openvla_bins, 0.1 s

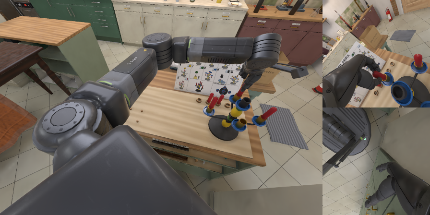R 247 625 428, -47 88 -5, 42 28 87, 96, tips 15 -12 123, 24 105 124, 6 106 125, -10 40 66, -21 39 60. L 368 -90 524, 1 60 80, -70 58 -42, 15, tips 16 -32 124, 24 -62 125, 6 -63 125, -10 -43 56, -22 -42 51. Base. Head 44 53. Camera 1452, 0 -60 -80

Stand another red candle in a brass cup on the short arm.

128 128 128 128 128 128 255 128 128 128 128 128 128 128 128 128 128 128 128 128 128 128 128 127 127 128 128 128 46 128 129 128 128 128 128 128 128 128 128 128 128 128 128 128 128 128 128 128 128
